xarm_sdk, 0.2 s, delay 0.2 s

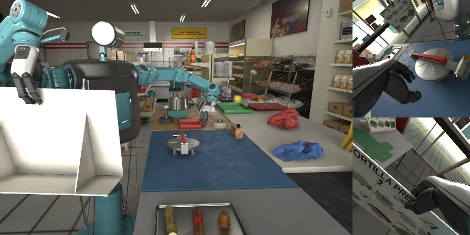R 458 -457 408, -18 21 -96, 65 -71 -28, 0, tips 15 40 124, 23 52 125, 6 52 125. L 364 455 143, -5 -5 -100, -38 93 -3, 35, tips 15 -22 124, 23 -72 125, 7 -72 125. Base. Camera 1170 -686 504, -65 72 -23, 74 67 -1
right.set_servo_cartesian([458.5, -457.4, 407.8, -163.9, -0.2, 42.4])
right.set_gripper_position(0)
right.move_thumb(14.6, 40.3, 123.7)
right.move_index(23.4, 51.9, 124.9)
right.move_middle(5.7, 51.8, 124.8)
left.set_servo_cartesian([363.8, 455.2, 143.1, -178.4, -3.7, -157.9])
left.set_gripper_position(311)
left.move_thumb(15.1, -21.7, 124.1)
left.move_index(23.2, -71.8, 125.2)
left.move_middle(6.6, -71.8, 124.9)
base.move(0.0, 0.0, 0.0)

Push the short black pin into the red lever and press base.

right.set_servo_cartesian([458.4, -457.3, 408.8, -163.9, -0.2, 42.5])
right.set_gripper_position(3)
right.move_thumb(23.6, 76.4, 103.7)
right.move_index(18.8, 33.3, 115.1)
right.move_middle(4.7, 32.7, 112.6)
left.set_servo_cartesian([379.6, 531.3, 145.5, -178.8, -4.8, -130.3])
left.set_gripper_position(313)
left.move_thumb(15.3, -22.1, 124.1)
left.move_index(23.2, -71.8, 125.1)
left.move_middle(6.6, -71.9, 124.8)
base.move(-0.1, 0.1, 0.0)
